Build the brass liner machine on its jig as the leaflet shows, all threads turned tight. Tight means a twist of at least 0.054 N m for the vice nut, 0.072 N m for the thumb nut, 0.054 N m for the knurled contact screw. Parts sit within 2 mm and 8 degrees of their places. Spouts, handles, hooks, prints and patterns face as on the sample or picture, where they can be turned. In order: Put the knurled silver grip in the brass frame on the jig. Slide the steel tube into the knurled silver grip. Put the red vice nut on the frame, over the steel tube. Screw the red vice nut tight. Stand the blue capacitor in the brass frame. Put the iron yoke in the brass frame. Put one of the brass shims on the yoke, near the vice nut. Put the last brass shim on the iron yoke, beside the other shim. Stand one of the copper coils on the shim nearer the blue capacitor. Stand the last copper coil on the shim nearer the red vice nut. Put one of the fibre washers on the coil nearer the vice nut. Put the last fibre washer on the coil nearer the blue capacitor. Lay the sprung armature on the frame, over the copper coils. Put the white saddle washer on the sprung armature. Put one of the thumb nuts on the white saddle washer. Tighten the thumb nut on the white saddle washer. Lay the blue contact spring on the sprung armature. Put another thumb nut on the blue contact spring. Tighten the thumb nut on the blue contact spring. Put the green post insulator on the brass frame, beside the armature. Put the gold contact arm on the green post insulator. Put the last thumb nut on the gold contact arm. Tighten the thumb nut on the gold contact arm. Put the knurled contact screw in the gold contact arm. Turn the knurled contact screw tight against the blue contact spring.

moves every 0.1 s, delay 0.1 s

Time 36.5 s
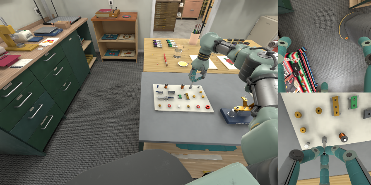C545 R588621398500600500427500568003t500490646i508504646m492504646e597555328 L370544270500600500595500530142t500582647i571459647m429459647e384490201 E482545

R501476498
R501458497
R502447494501499500500
R509446483500497500500e515474487
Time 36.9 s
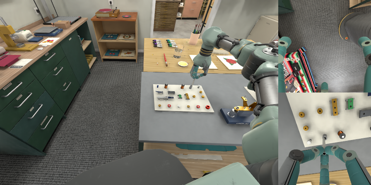C545 R589613398500600500427500568003t500490646i508504646m492504646e598552328 L370544270500600500595500530142t500582647i571459647m429459647e384490201 E482545

R517453470500495500500e529476477
R527465457499493500500
R531473450500491500500
R534482447500491500500
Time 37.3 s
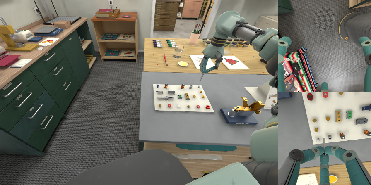C545 R596597386500600501421500562003t500490646i508504646m492504646e612543316 L370544270500600500595500530142t500582647i571459647m429459647e384490201 E482545

R534487446500491500500m511493493
R533492445499491500500
R533495445499491500500
R533496445499491500500
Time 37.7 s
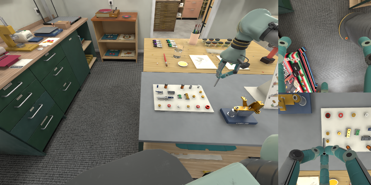C545 R607593367500600501415500553003t500490646i508504646m492504646e626547300 L370544271500600500595500530142t500582647i571459647m429459647e384490201 E482545

R534495445499491500500
R533493445499491500500
R533494447499491500500
R528502457499492500500
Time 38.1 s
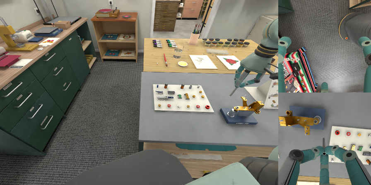C545 R619592349500600501410500544003t500490646i508504646m492504646e635554283 L370544271500600500595500530142t500582647i571459647m429459647e383490202 E482545

R521512470499494500500
R511518486
R505518496e500509494
R501511501
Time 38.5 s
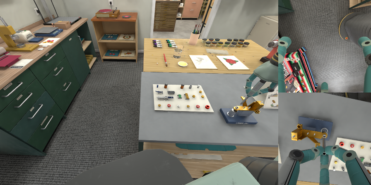C545 R625596341500600500408500539003t500490646i508504646m492504646e637558276 L370544271500600500595500530142t500582647i571459647m429459647e383490202 E482545

hold
hold
R499498498
hold
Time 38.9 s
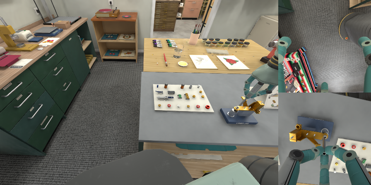C545 R625598342500600500408500539003t500490646i508504646m492504646e637559275 L370544271500600500595500530142t500582647i571459647m429459647e384490202 E482545

R499499498
R499501499
R499503499500500501500
R499505498499500501500
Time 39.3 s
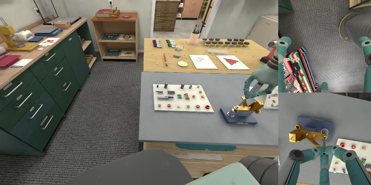C545 R625599342500600500408500539003t500490646i508504646m492504646e637559275 L370544271500600500595500530142t500582647i571459647m429459647e384490202 E482545

R499505498
R500506498499499501500
R500505499
R500506498500500501500
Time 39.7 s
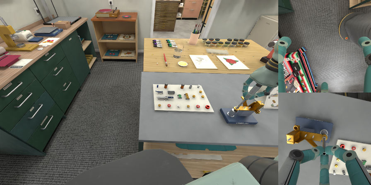C545 R625602342498600498408499538003t500490646i508504646m492504646e637559275 L370544271500600500595500530142t500582647i571459647m429459647e384490202 E482545

R500505499
R500506498
R500505499500500501500
R500506498
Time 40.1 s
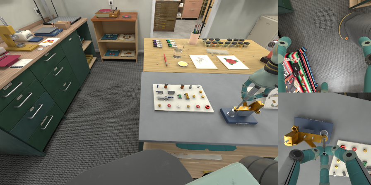C545 R625604341498600498408498538003t500490646i508504646m492504646e637560274 L370544271500600500595500530142t500582647i571459647m429459647e384490202 E482545

R500505499
R500506499
R500505499
R500505499
